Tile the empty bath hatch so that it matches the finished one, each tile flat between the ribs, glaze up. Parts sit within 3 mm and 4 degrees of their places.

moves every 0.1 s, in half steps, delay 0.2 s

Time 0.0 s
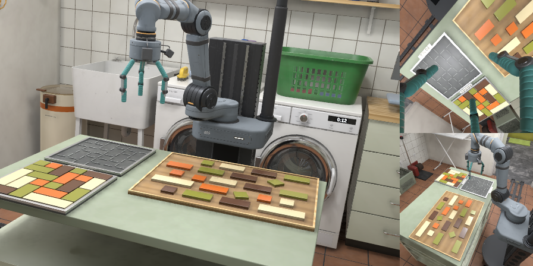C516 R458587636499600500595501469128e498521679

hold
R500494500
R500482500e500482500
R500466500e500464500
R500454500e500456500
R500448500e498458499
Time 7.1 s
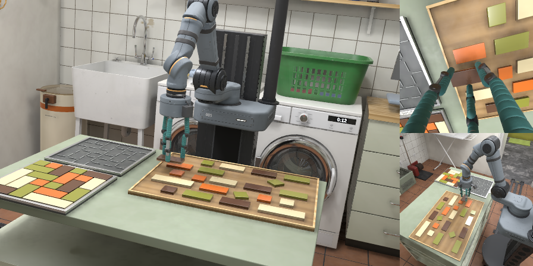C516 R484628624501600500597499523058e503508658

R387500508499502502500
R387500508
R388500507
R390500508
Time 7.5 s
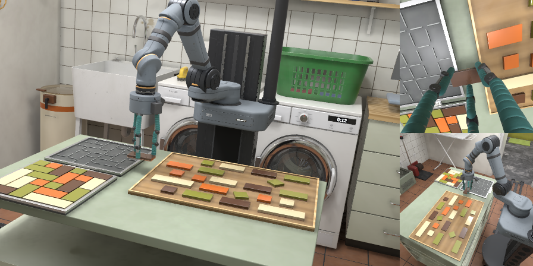C516 R459628626501600500597499523058e487512659

R389500509500502503500
R387500508
R388502507
R388504507
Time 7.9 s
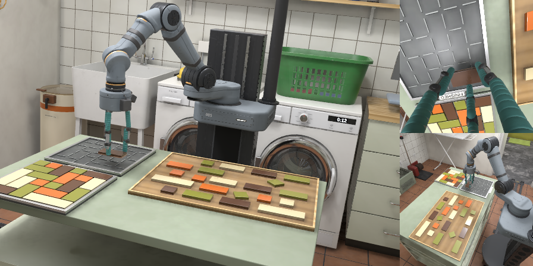C516 R435628628500600501598499522058e472519660

R388504507498502503500
R391506506
R408508504
R430510501
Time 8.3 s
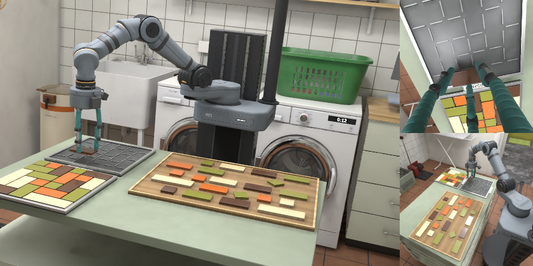C516 R410629630500600501598499521058e456530661

R456510501
R474510500
R488506499
hold
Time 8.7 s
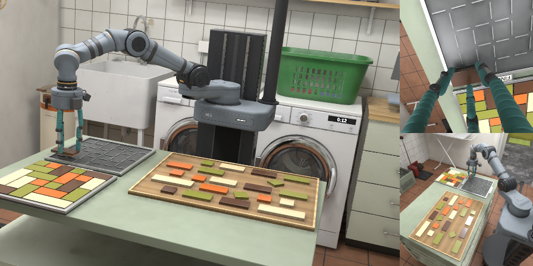C516 R397631631500600500598500521058e445544662

hold
hold
R499514502
R498530503501500498500
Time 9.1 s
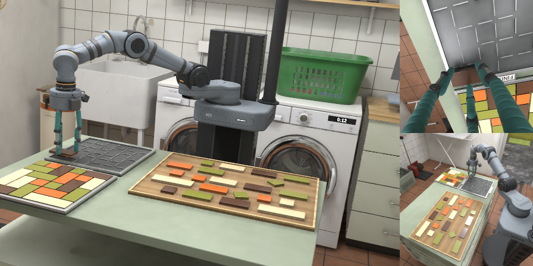C516 R396632631499600500598501521058e445545662

R498528503
R499516502500500500510
R500506500
hold
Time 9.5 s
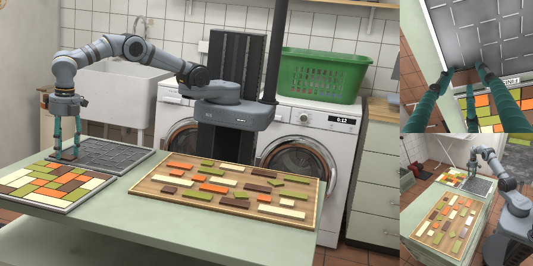C516 R396637631500600501598500521059e444547662

hold
R500498500
R504486501
R513474500500502500503
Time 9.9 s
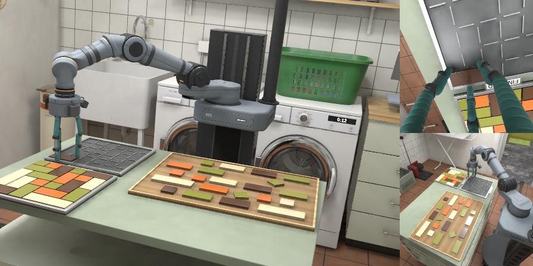C516 R396637631500600501598500521068e444548661

R535470497500506500500
R561474497500510500500
R585478495500512500500
R601484495501514498500
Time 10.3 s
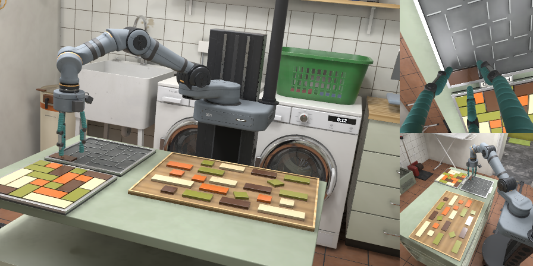C516 R401632631500600500598500518068e447542662

R609492496501516498500
R611496498501516498500
R612498496502516497500
R612500496502516497500
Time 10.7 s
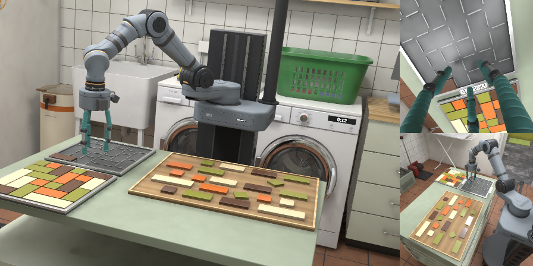C516 R423629630499600499600501507071e461526661

R611500495501516498500
R611500495501516498500
R609500496502516497500
R609500496501516498500
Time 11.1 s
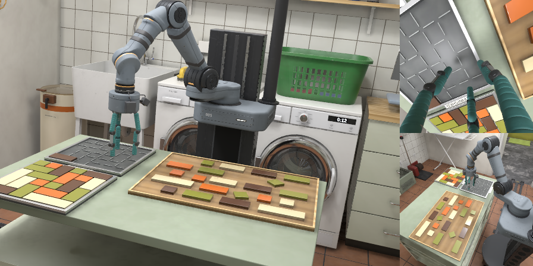C516 R448629629499600499600501494071e477516660

R611500495501516498500
R611498495501514498500
R608500495501514498500
R608500495501516498500
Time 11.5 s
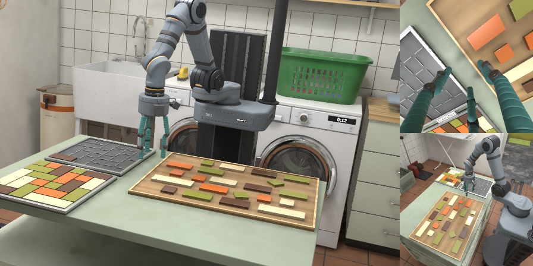C516 R472629627499600500598501482071e492511659

R609500494501516498500
R611500495501516498500
R611500495501516498500
R608500495501516498500
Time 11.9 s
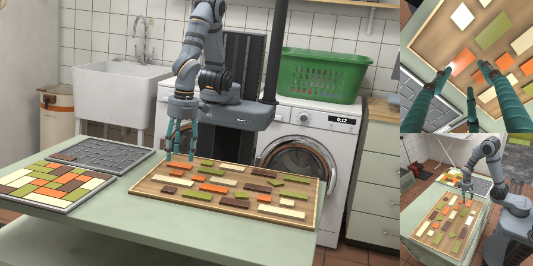C516 R496629626499600500596501470071e508508658

R608500495500516497500
R609500494498516499500
R611500495500516500500
R611500495500516500500
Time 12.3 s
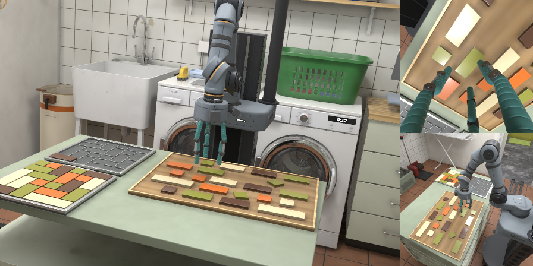C516 R520629625500600500591500459071e524506657

R608500495500514497500
R606500494500514497500
R609500494500516500500
R611500495500516500500
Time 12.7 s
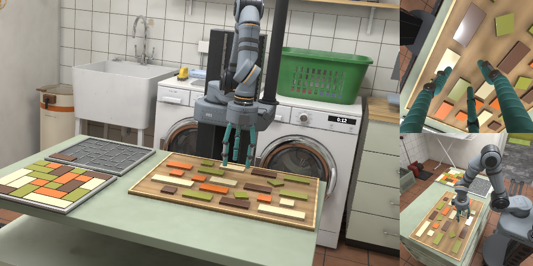C516 R544629624500600500586500448071e540506657

R611500495498516499500
R608502495500516497500
R609504494500516497500
R606504494498514499500
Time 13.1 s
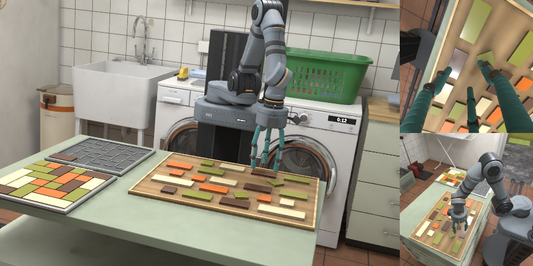C516 R571629622499600500577500437071e560509656

R589504496498512499500
R566506496498510499500
R541508496
R522508497498502499500
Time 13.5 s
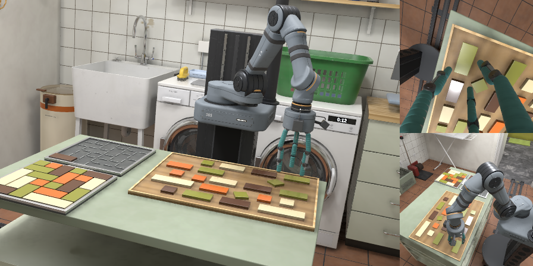C516 R591630621499600500571500429071e573512656

hold
hold
hold
R500500500
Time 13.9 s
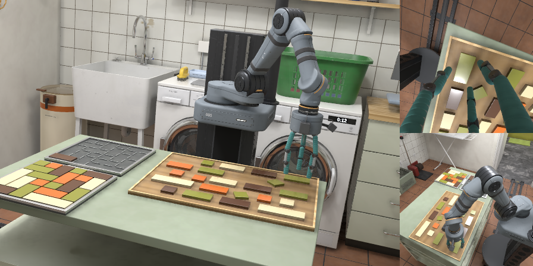C516 R594631621499600499570500428071e575513655

hold
R501508498501500498500
R501516496
R499518494
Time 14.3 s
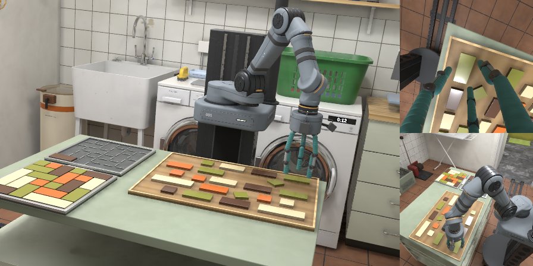C516 R594632621500600499570499429071e575513656

R500516497
R500514500
R499512502500500500460
R500508500500500500460
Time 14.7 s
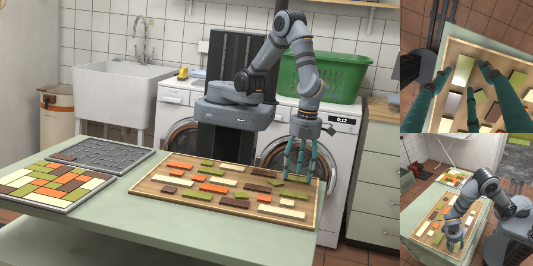C516 R594635620500600500570499428071e576515653

R500504500500500500460
R500500500500500500460
R500500500500500500460
R500500500500500500490
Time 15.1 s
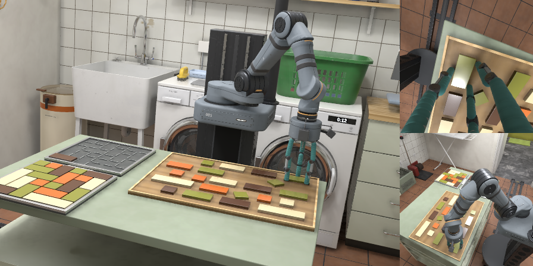C516 R594637620500600500570500428059e576516652

R500498500500500500490
R496484499500498500490
R487470500500496500500
R468466503500492500500
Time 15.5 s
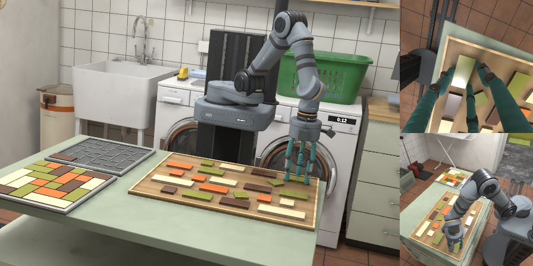C516 R594636620500600500570500429058e576516652

R444470504500488500500
R419478503500482500500
R402486502502476501500
R395492504502474501500e438484505
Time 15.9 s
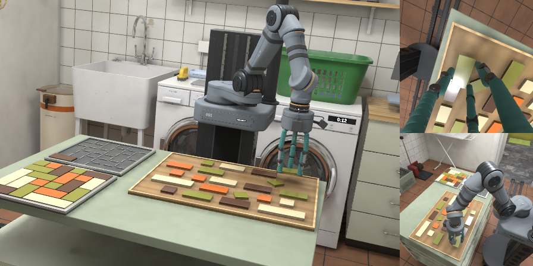C516 R582629621501600499577499436058e566510656

R394494506502474501500e438488505
R397496506502474501500e436490504
R394500506502474501500
R394500503502476501500
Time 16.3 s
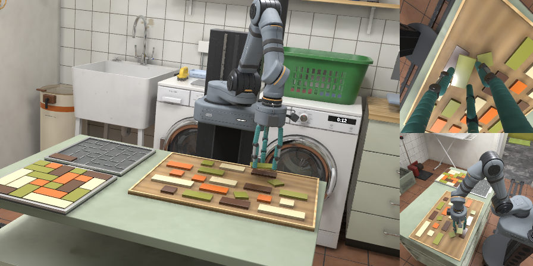C516 R559628622501600499588499453058e551507657

R395500504500474500500
R397500506500474500500
R395500504500474503500
R394500503500474503500
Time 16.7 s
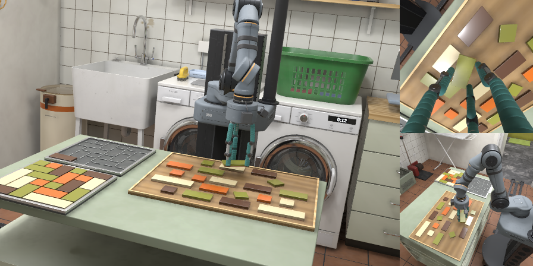C516 R536628623501600500596499471058e536506658

R395500504502474501500
R395500504500476500500
R397500506499476502500
R397498506499474502500
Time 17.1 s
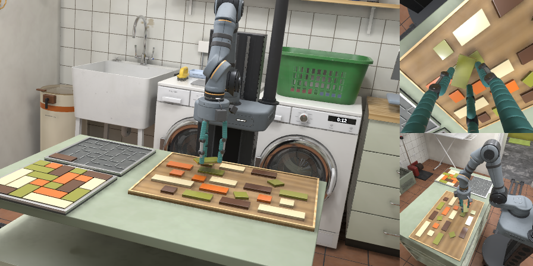C516 R512628624501600500600499490058e520506657

R396498503500474503500
R395500504502474501500
R395500504500474500500
R395500504499474502500
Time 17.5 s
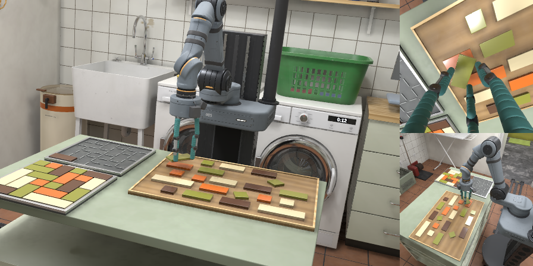C516 R492628625500600500600500508058e509507658

R395500504499474502500
R395500504499474502500
R395500504499474502500
R395500504499476502500
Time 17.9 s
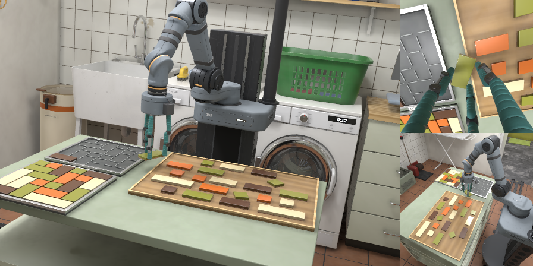C516 R469628626500600501596499527058e493510658

R395500504499476502500
R395502504499474502500
R396504503499474502500
R396508503499474502500
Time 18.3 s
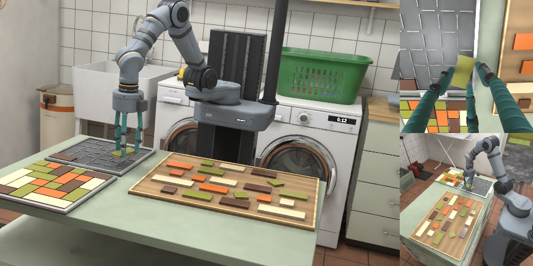C516 R445628627500600501589499545058e478516659

R398510504498474503500
R415512505498480503500
R436514504499486502500
R460516499499490502500
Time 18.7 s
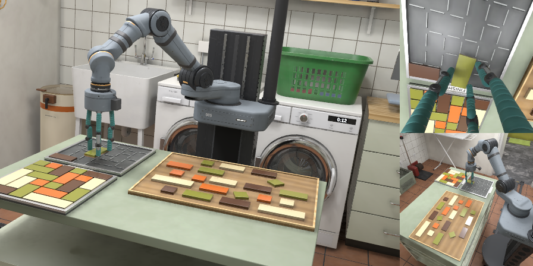C516 R421630629500600500578500563058e460527661

R478516498500494503500
R491510498
hold
R500498500499500502500
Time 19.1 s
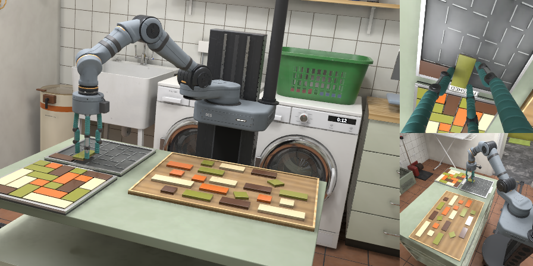C516 R415633629500600501575500567058e456531660

hold
hold
R501508498
R501518498
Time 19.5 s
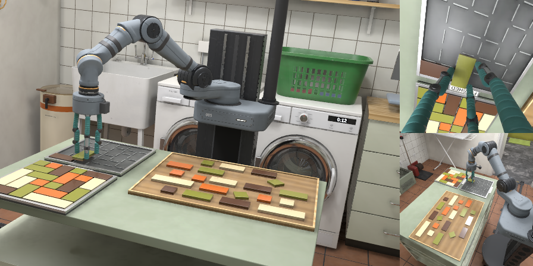C516 R415633629499600500574501567058e456531660

R501516498
R500510500498500499510
R500504500
R499502502500500500500
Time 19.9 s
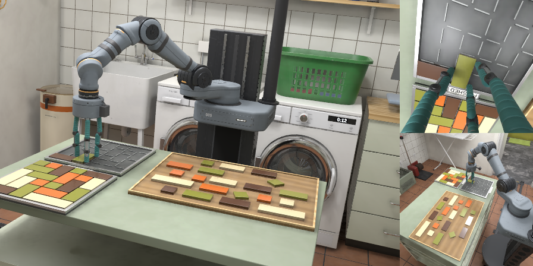C516 R416636628499600500574501567060e456532660

hold
R501498498
R504486498
R512476494
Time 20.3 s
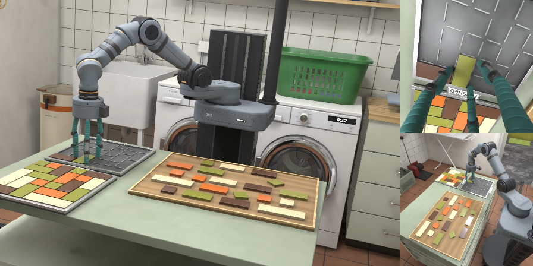C516 R415636628499600500574501567068e455532660

R531474486500502500503
R552476475500504500500
R575482465501506498500
R593488459501508498500
